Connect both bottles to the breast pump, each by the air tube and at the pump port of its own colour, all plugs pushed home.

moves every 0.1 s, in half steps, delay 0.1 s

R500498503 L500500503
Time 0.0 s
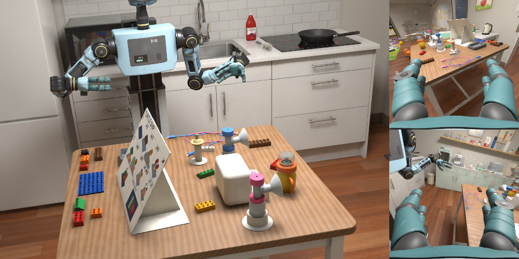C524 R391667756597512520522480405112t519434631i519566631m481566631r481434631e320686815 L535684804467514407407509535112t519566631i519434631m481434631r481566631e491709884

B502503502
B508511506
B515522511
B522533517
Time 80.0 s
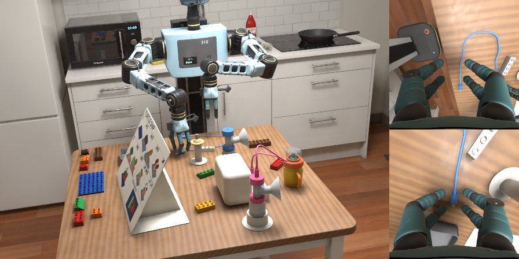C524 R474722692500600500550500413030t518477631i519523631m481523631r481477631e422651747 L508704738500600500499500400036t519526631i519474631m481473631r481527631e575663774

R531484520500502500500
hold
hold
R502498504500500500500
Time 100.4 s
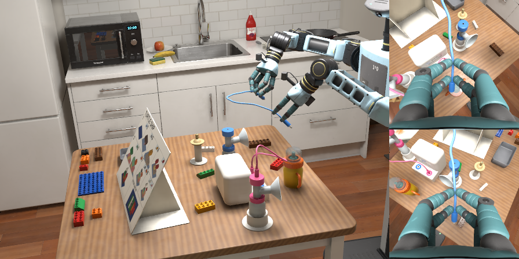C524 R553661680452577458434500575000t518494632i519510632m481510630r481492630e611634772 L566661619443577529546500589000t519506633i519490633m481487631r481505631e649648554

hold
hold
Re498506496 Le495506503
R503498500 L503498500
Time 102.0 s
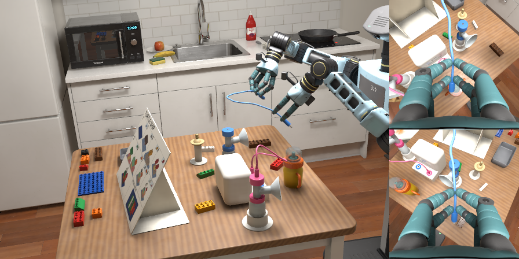C524 R553661681452577458434500575000t518494632i519510632m481510630r481492630e610646768 L566661619443577529546500589000t519506633i519490633m481487631r481505631e643661558

R503500500e498518490 Le491518508
Re498512493
hold
hold
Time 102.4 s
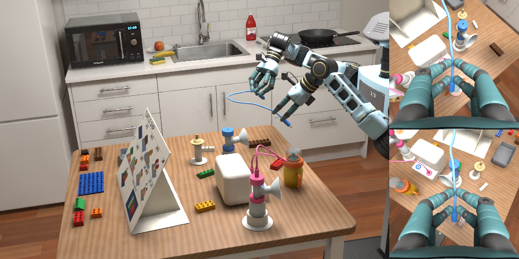C524 R553661680452577458434500575000t518494632i519510632m481510630r481492630e609650767 L566661619443577529546500589000t519506633i519490633m481487631r481505631e641664559

hold
R500500494497500503500 L497498495502496504500
R496500486495500506500 L494498486505492510500
R493500475491500513500 L484496473508486518500
R490500467488500516500 L478494462511480523500
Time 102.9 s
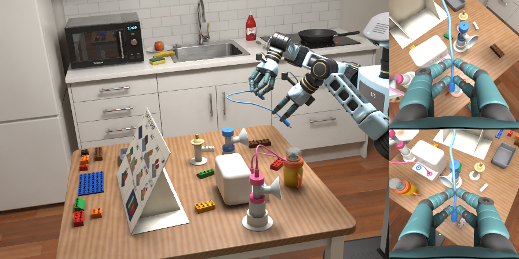C524 R553661680451576457434500575000t518494632i519510632m481510630r481492630e609650767 L566661618441575529545501590000t519506633i519490633m481487631r481505631e641664559

R488500457484500521500 L470494452514476529500
R485502451481500524500 L470492446516474533500
R483502447480500525500t501509496i500488495m500494498r500506498 L473490441515472535500
R481502446479500527500t501510496i500486494m500492497r500508497 L478490435513472536500t500488495i500515494m500510496r500490495
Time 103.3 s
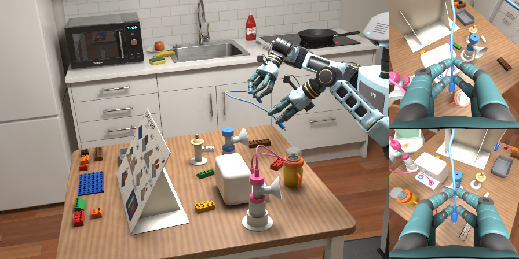C524 R550661673444567451434499575000t518494632i519510632m481510630r481492630e608652766 L561660611427563526533500594000t519506633i519490633m481487631r481505631e648668554

R480502444479500527500t500511495i500484493m500491496r500509496 L482490427512474538500t500489495i500514494m500509496
R480502444479500527500t500512494i500483492m500489495r500511495 L486492423511476539500m500508497r500491496
R480502444479500527500t500513494i500481491m500487494r500512494 L493494418511478539500
R480500444477500528500t501515493i500479490m500486493r500514493e483522477 L500496416509480541500
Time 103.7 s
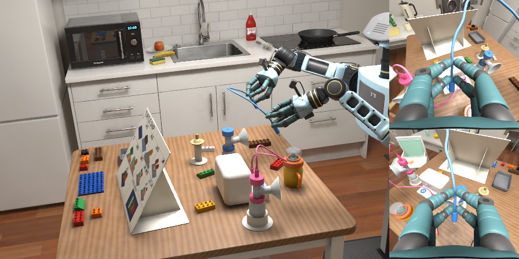C524 R547661663435552445434498575000t518494632i519510632m481510630r481492630e606655763 L556658599412545517518498598000t519506633i519490633m481487631r481505631e658671549

R480500444479500529500e483520474 L510502417508486542500
R481502446480500528500e481524470 L520506424508496542500
R483502444479500527500 L531516439508508539500
R480502444479500527500 L541526457508520534500
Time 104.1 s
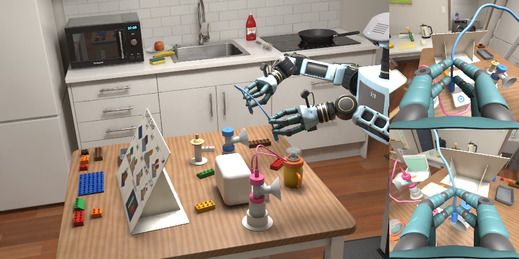C524 R543661653428534439435497576000t518494632i519510632m481510630r481493630e603659759 L557657584403522510510496599000t519506633i519490633m481487631r481505631e674671546

R480502444479500527500e476560455 L550536477506530527500t500488495i500515493m500510496r500490495
R480502447479500527500e478574453 L555540493505536521500t500489495i500514494m500509497
R483502453480500525500e483580450 L558544504505540515500t500488494i500516493m500511496r500489494
R484502458483500522500e489578450 L560548511505542512500t500487494i500518492m500512495r500487494
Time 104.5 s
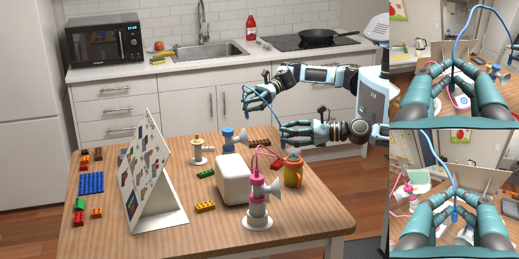C524 R539661643425516436435496576000t518494632i519510632m481510630r481493630e599667751 L564662579403504524524495597000t519506633i519489633m481487631r481505631e691665546

R487500467485500519500e495572458 L556560518503540508500t500486493i500520491m500514494r500485493
R492500476488502513500e498556463 L548574519502534504500t500484492i500522489m500516493r500484491e503474505
R495500488492502509500e500536479 L531592514501524501500t500483491i500523488m500517492r500482490
Re501518490 L516604509
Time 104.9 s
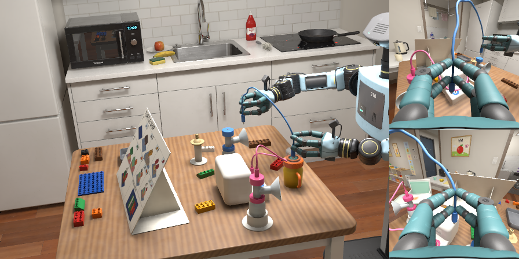C524 R537661637424502435435496576000t518494632i519510632m481510630r481493630e598678744 L573672581411498545545495589000t519506633i519490633m481487631r481505631e697657548

Rt500511495i500484493m500491496r500509496 L505612507t500485493i500521490m500515494r500485492
Rt500508496i500489495m500495498r500504498 L500610506t500489494i500515493m500509496r500490495
L500592506t500490495i500513494m500508497r500492496
L500566506
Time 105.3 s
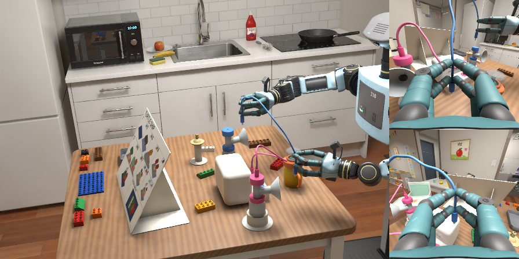C524 R536661636423499436436496577000t518494632i519510632m481510630r481493630e598681743 L575690582413498550550495587000t519506633i519490633m481487631r481505631e693662546

L502536504m500508497
hold
hold
Ri500489496 L500500503
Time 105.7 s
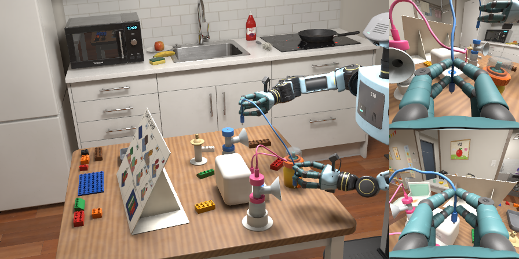C524 R536661636423499436436496577000t518494632i519510632m481511630r481492630e598681743 L575699582413498550550495587000t519506633i519489632m481487631r481505631e691666546

hold
hold
L503498503
L503498503
R500498506
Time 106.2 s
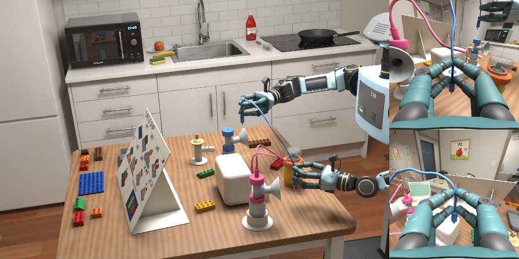C524 R536661636423499436436496577000t518494632i519510632m481511630r481492630e598681743 L574699582413498550550495587000t519506633i519489632m481487631r481505631e690666546

hold
hold
hold
hold
R496500510 L495498506
